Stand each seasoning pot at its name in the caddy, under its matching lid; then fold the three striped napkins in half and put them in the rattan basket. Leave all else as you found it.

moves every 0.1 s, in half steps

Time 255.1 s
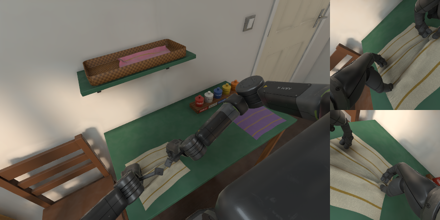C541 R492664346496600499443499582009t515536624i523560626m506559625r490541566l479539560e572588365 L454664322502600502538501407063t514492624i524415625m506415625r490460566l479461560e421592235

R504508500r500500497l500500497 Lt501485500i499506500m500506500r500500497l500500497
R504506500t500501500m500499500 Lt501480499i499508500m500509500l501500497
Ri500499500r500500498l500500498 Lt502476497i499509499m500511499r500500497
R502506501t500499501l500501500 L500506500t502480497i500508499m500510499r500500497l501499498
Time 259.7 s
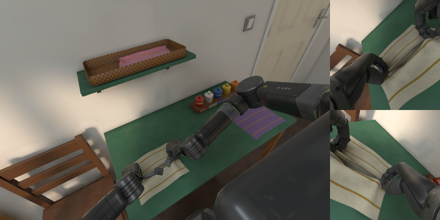C541 R492664347496600499443499582000t516543622i524557625m506555624r490540563l479540556e572588365 L454664323503600502538501407000t518449618i523438624m506445622r490458557l478459551e421593234

Ri497486494r500500497l500500498
Rr500500497l500501498 Li498514496
Rt503521490l500501498 Lt500486493m500509496
Ri498486494m499489495r499501498l500501498
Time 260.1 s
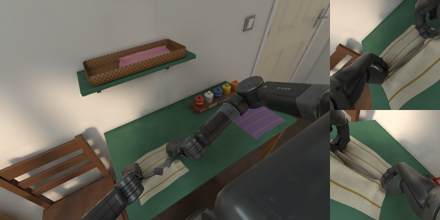C541 R492664347496600499443499582000t516545621i523557625m506554623r491540559l479541553e572588365 L453664323503600503538501407000t518449619i523438625m506446623r490457556l478459551e421593234

Ri498485494r499501498l500501498 L502508494i498515495
R505508498 Lt501485492
R505508498r500501499 L502508494m499509495
hold
Rr500502499
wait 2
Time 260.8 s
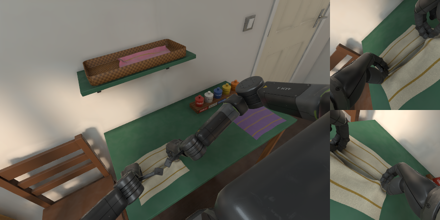C541 R492664347496600499443499582000t516546621i524556625m504553623r490543556l478542551e572588365 L453664323503600502538501407000t518449619i523438625m505446623r490457556l478459551e421593234

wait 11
R505506498 L502504494496500499500
R507502498498500499500 L502502494
R508498496 L501496496
R507494498497500501500 L501492496499500497500
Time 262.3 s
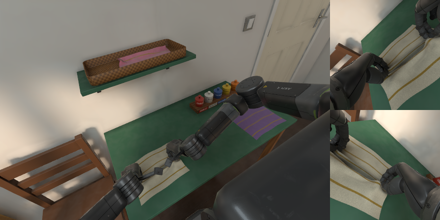C541 R493664346496600498443499582000t516546621i524555624m504553623r490543556l478542551e572588365 L454664322504600501538500407000t518449619i524438625m505447623r490457556l478459551e421592234

R504488500t503521490 L501486498t500485492i498516495
R504482501499500502500m501490495 L498482499
R504478500t503521489 L498478499t500484491i497516494m500509495
R504478500499500502500i497486494m500489494 L498476499501500498500t500483491m500509496
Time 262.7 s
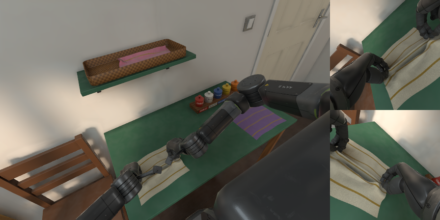C541 R493661346495600497443499582000t516546622i524555625m506553624r490543556l478542551e574587366 L454660322505600501538499407000t518449620i524438626m505448622r490457556l478459551e420591234

R504476501t503521489 L498474499
R504476501499500502500 L498476499501498498500
R504478500499500502500 L500478500m500509495
R504482500499500502500 L500480500501500498500i497517493
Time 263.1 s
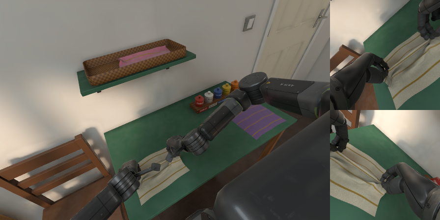C541 R493656346494600497443499582000t516546622i524555625m503552623r490543556l478542551e575586367 L454656322506600502538499408000t519448620i524438626m506448623r490457556l478459551e419589233

R504486501499500502500e502490505 L498484499
R504490501499500502500e502490505 L498488499
hold
Li497518494
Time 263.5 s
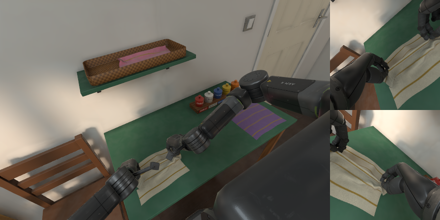C541 R493655346493600496443499582000t516546622i524555625m503552623r490543556l478542551e575584368 L453655322507600502538499407000t519447619i524438626m506448623r490457556l478459551e419588232

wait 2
Lt500484491
L500496500
R504494500 L501492498502498501500
R505486498 L501486498
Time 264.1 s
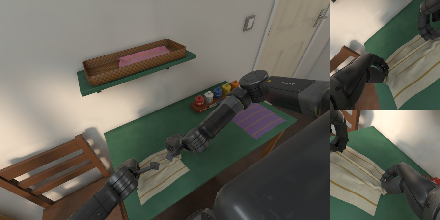C541 R493654346493600496443499582000t516546622i524555625m503552623r490543556l478542551e575584368 L454654322507600503538500408000t519448620i525438626m506449623r490457556l478459551e419587232

R506476496500498500500 L502476494500498500500
R507468492 L504466495500496500500
R507458492500498500500 L505456493t500483491
R508452490498498499500e501472509 L505450491500496500500i496518493
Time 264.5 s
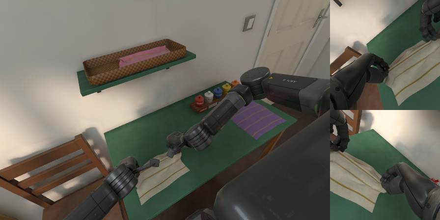C541 R494647344493600496442499582000t516546622i524555625m503552623r490543556l478542551e576581369 L454647321507600503540500408000t519448620i525438626m506449623r490457556l478459551e418586231

R506448489e498468510 L505446491m499509495
R505446491e498468510 L504444495502498501500
R503446497 L500446500
R500448504 L497450507500500500500m500505497
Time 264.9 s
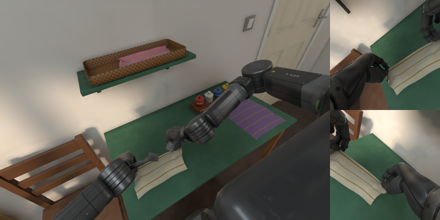C541 R494637343493600495442500581000t516546622i524555625m503552623r490543556l478542551e576575371 L454637320507600504541501409000t519447620i524438626m505457618r490457556l478459551e417581230

R493470519 L490470522t500484491
R485494533 L485494535
R482516542 L480516542
R480526542e498502499 L477524543e501508526
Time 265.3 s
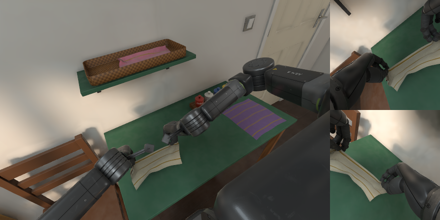C541 R491636349494600495442500581000t516546622i524555625m503552623r490543556l478542551e576573372 L451636327507600503541500409000t519446620i524438626m505457618r490457556l478459551e416582234

R481532540 L478528541
R481532538 L480530537
R484534537 L482532536
R484534537 L482534536
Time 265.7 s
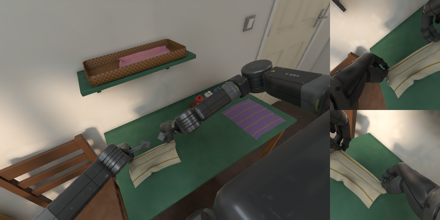C541 R487642356494600495442500581000t516546622i524555625m503552623r490543556l478542551e575575371 L447642333508600503541500409000t519446620i524438626m505457618r490457556l478459551e417584239

R484536537 L482536536
R484536537 L483536534
R484536537 L483536534
R484536537e485508494 L483534534
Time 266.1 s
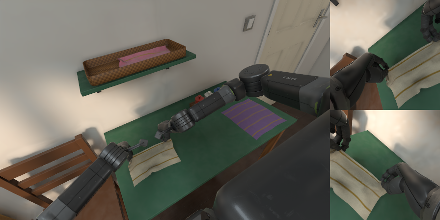C541 R483650364494600495442500581000t516546622i524555625m503552623r490543556l478542551e574578370 L443650342508600503541500409000t519446620i524438626m505457618r490457556l478459551e419588244

R485536535e483510494 L482534536
R484534537 L480534535
R484534537 L480534535
R484532537 L482532536i497519493
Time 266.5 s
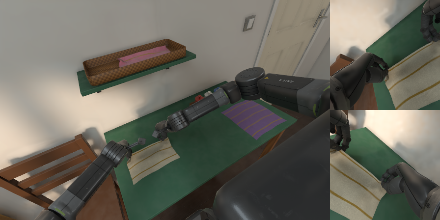C541 R479657371494600495442500581000t516546622i524555625m503552623r490543556l478542551e570581368 L439657349508600503541500409000t518446620i524438626m505457618r490457556l478459551e421592250

R486528531503502499500 L484528530
R490524526 L486522525
R493518519 L491514518
R497512514 L493510512499500502500
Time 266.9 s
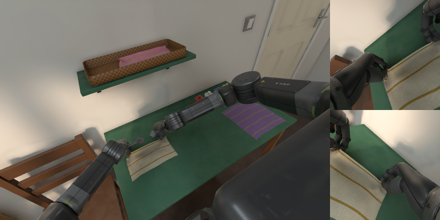C541 R476661376494600496442500582000t516546622i524556625m503552623r490543556l478542551e567583366 L437661354508600503541500409000t517443618i525440626m505457618r490457556l478459551e423594255

R499506508 L497504507
hold
hold
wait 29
R504500501500498500500 L498500499501502503500
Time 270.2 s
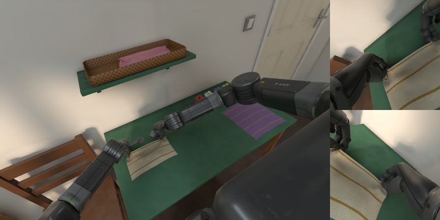C541 R476662377494600496442500582000t516546622i524555625m503552623r490543556l478542551e567584366 L436662354507600503541500409000t517443618i525440626m505457618r490457556l478459551e423594256

R503500503t502516492i497488495m502492496r500499501l500500501 L497500501t501494496i497515494m501499501r499500501l500500501
R502500505t500502499i498497499m502500500r500497503 L497500503t499508502i498507497m501491504r500503503l501502503
R500500504t499491502i499502500m502506502r500498506l501497505 L499498504t498519506i499504499m501487506r500502506l501503505
R500498504t498484503i500507501m501512502r500499505l501498507 L497498503t498526507i498497500m501482506l501502506
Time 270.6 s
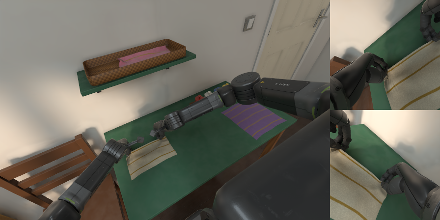C541 R476662377494600496442500581000t517544622i524557625m506554624r490541559l478540553e566584366 L436662355506600503540501408000t518447619i525440626m505454620r490460559l479461554e424594256

Rt498488502i500503500m501507501 L499496502t497524507i498501500m501487506r500500503
R501496503t499490501i500506500m500507500r500500502l500500503 L501496503t498515502i500494500m500490502r500500502l500499503
R501496503t500498500i500502500m500501500r500500502 L501496503t500503500i500499500m500497500r500500502l500500502
R501496503t500494500i500507500m500506500r500500502 L499496502t500504500i500494500m500493500r500500502l500500501
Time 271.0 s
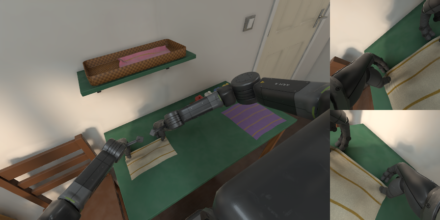C541 R476662378494600496442500581018t515530624i524563625m506564625r490540564l478539559e566584366 L435662356506600503540501408019t515471625i524437625m506437625r490460564l479461559e424594257

R501496503t500498500i500502500m500502500r500500502 Lt500500499i500498500m500499500r500500502
R502494501t500493500i500507500m500507500r500500502 L502494501499500502500t500505500i500494500m500494500r500500502
R503494499t500498500i500502500m500502500 L503494499t500501500i500498500m500499500
R503494497501500498500t500493500i500507500m500507500 L503494497t500506500i500494500m500494500
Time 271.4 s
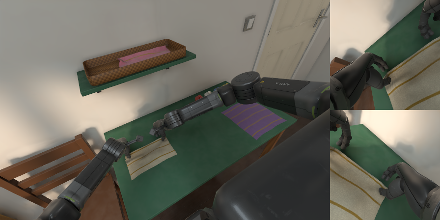C541 R475662379494600496442500581030t515525624i524569625m506569625r490540566l479539559e567583366 L435661356505600503540501408027t515474625i523432626m506432625r490460566l479461559e424594257

R503496497t500498500i500502500m500502500 L504496495t500502500i500498500m500498500
R503494497t500493500i500506500m500506500 L503494497499500502500t500507500i500494500m500493500
Rt500498500i500502500m500502500 L503494497t500502500i500499500m500498500
R505494498503500499500t500493500i500506500m500506500 L503494497t500506500i500494500m500494500e497492503
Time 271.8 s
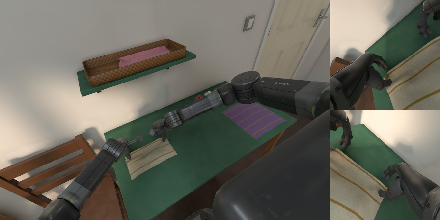C541 R476661378495600496442500581040t515519624i524575625m507575625r490540566l479539559e566583366 L435661355505600503540501408037t515479625i524427626m506426625r490460566l479461559e423594257

Ri500505500 L503494497499500502500t500506500i500494500m500494500
R503496497 Li500494500
hold
hold
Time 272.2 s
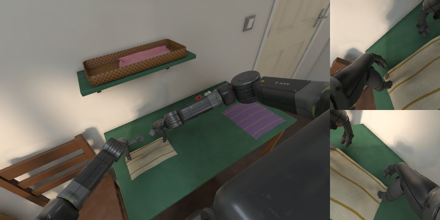C541 R476661378496600497442500581050t514514624i524579625m507579625r490540566l479539559e566583366 L435660355504600502540501408049t514485625i524421626m506421626r490460566l479461559e423593257

hold
R504498495 L503498497501502498500
R505500491497502501500t501501500i500499500m500499500 L506500496499502497500t501499500i500501500m500501500
R509502488495504502500e502498501 L507502494497504497500
R509502486495506502500t500502500 L511502493498504495500
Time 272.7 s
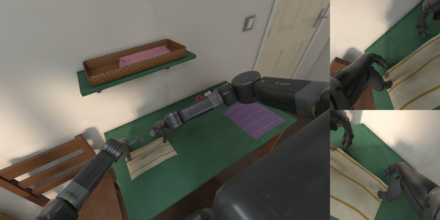C541 R477661377495600495443501582049t515515624i524579625m507578625r490540566l479539559e567583366 L436661354506600501538499408048t515484624i524421626m506421626r490460566l479461559e423593257

R509500488496504500500t500501500i500499500 L508502495i500501500m500501500
R506502489 L508502495499502497500
R504498495498502499500
R503498497
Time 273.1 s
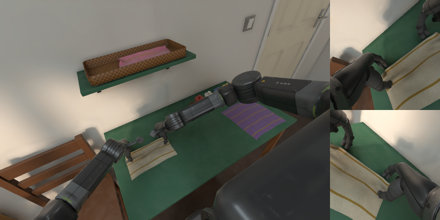C541 R478662375495600493445503583047t515516624i524578625m507578625r490540566l479539559e567583366 L437662353508600501537498407047t515484624i523422626m506422626r490460566l479461559e423592256

hold
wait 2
R503502499 L503502499
R502504501 L503504499
R502506501 L503506499
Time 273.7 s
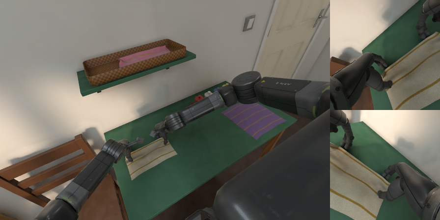C541 R478662375495600493445503583047t515516624i524578625m507578625r490540566l479539559e567583366 L437662353508600501537498407047t515484624i523422626m506422626r490460566l479461559e423593256

R503504499 L502504501
R503506499 L503504499
R503506499 L503504499
R503506499 L501504498
